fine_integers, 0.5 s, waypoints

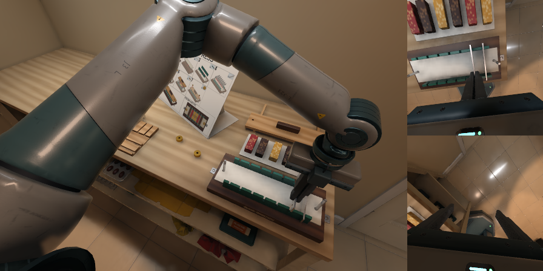R 432 -491 125, 0 0 -100, -87 -49 0, 128. L 427 -152 92, 0 1 -100, -19 -98 -1, 3. Base. Camera 132 19 563, 67 20 -72, 29 -96 0
43177,-49113,12531,-27094,15846,45,12800,42710,-15157,9211,-31190,2937,77,275,0,0,0

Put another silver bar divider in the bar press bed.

43151,-49108,12544,-27091,15844,44,12800,42680,-15207,8593,-31193,2931,91,0,13,3,4
